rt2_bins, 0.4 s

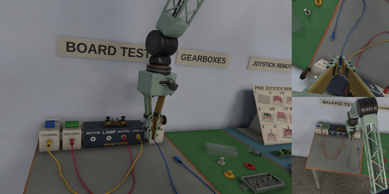R 303 -722 80, 0 0 -100, 95 33 0, 11. Base. Camera 603 -48 416, -35 -90 -25, -94 34 11

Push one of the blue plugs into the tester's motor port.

0 200 125 128 128 128 100 254 128 128 128
